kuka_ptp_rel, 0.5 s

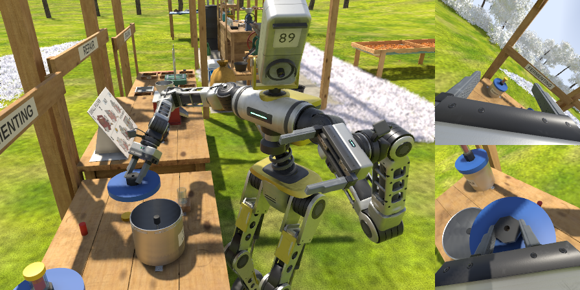R joints 63 71 -72 125 -133 54 46, 488 -236 221, 68 21 -70, 30 -95 1, 48. L joints 19 50 46 120 -92 78 18, 408 399 518, 92 -39 -7, -33 -84 42, 110. Torso joints 432. Base. Camera 865 740 828, -55 -71 -44, -78 62 -3

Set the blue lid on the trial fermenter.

R: PTP_REL {A1 2.18, A2 -18.01, A3 -1.59, A4 -1.67, A5 -3.67, A6 7.83, A7 1.44}
R: GRIP(37.6)
L: PTP_REL {A1 0.02, A2 0.03, A3 0.01, A4 0.07, A5 0.00, A6 0.01, A7 0.08}
